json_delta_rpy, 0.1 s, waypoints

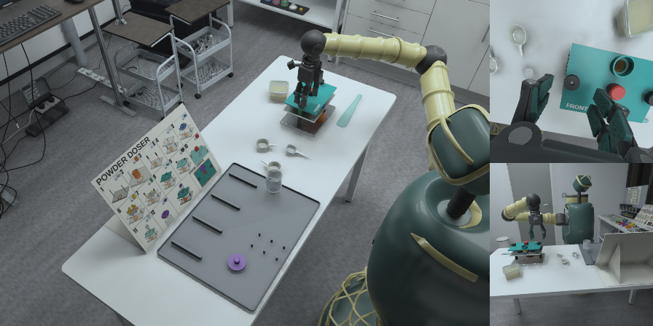R 651 -366 176, 1 0 -100, -8 -100 0, 68. Base. Camera 160 798 1185, 37 -55 -75, -84 -55 -1

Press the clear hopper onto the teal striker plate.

{"arm": {"position": {"x": -26.3, "y": 150.0, "z": -20.0}, "rotation": {"roll": -0.1, "pitch": -0.1, "yaw": 0.0}}, "base": {"forward": -0.2, "left": 0.1, "turn_left": 0.0}}
